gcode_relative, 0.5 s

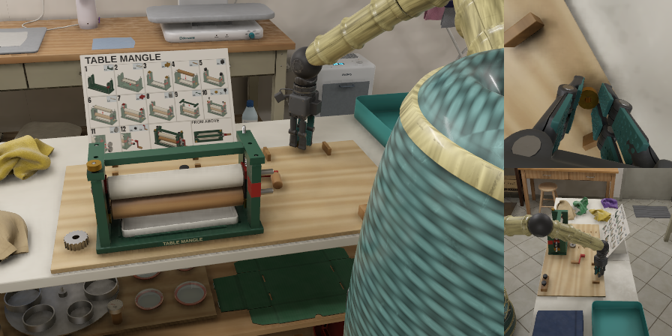R 658 -764 45, 0 0 -100, -3 -100 0, 23. Base. Camera 64 462 706, 46 -74 -49, -84 -54 2

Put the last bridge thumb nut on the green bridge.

G91 G1 X-3.7 Y56.2 Z58.0 A0.1 B-0.5 C36.6 S12.1
